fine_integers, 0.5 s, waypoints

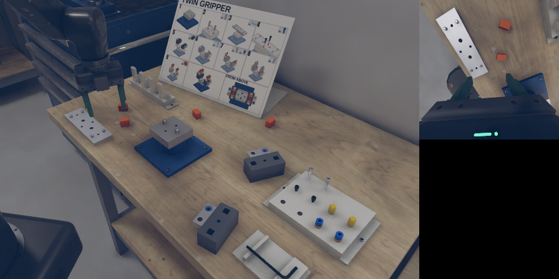R 528 -38 893, 0 -1 -100, 53 -85 1, 76. Base. Camera -166 -437 1386, 77 13 -63, 16 -99 -1
52846,-3830,89318,30142,8604,-35,7613,0,0,0

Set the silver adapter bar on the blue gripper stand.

54208,5576,84266,28099,14103,-34,7612,2,-1,0
